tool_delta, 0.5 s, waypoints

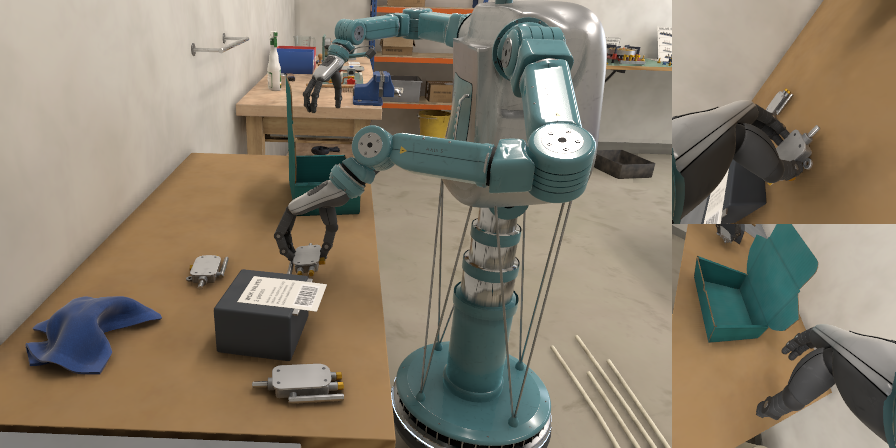R -23 302 1544, 0 100 0, -72 0 -69, 83, tips 15 -2 124, 22 96 125, 4 96 125. L -41 428 862, -5 99 -14, 100 5 -5, 38, tips 15 -20 124, 21 -73 125, 4 -73 126. Base. Camera 1331, 1 40 92, 100 -2 0

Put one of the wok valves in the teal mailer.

R500500500500500500501t500500500i500500500m500500500 L499497446500500500485t503471492i500519495m500511497 B500500500
